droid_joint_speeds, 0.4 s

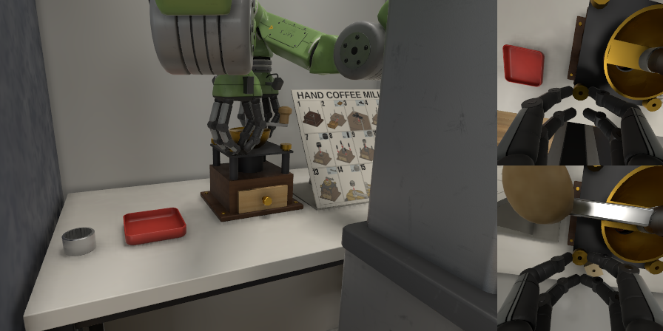R joints -15 8 37 66 124 143 40, 531 -74 158, 0 0 -100, -15 99 0, 19, tips 18 -17 146, 18 17 146, -18 6 143, -18 -7 143. L joints -27 -34 68 76 124 142 -110, 376 47 160, 0 0 -100, 15 -99 0, 20, tips 18 18 147, 18 -18 147, -18 -13 145, -18 13 145. Torso joints 833. Base. Camera -238 289 287, 89 -39 -25, -40 -92 0

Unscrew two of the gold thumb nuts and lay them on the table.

[0.00, 0.00, 0.00, 0.00, 0.00, 0.00, 0.00, 0.97, 0.000, -0.005, 0.003, 0.003, 0.008, 0.003, 0.000, 0.009, 0.006, 0.000, -0.006, 0.004, 0.00, 0.00, 0.00, 0.00, 0.00, 0.00, 0.00, 0.97, 0.000, -0.019, -0.007, 0.000, 0.026, -0.011, 0.000, 0.028, -0.010, 0.000, -0.026, -0.010, 0.000, 0.000, 0.000, 0.000]
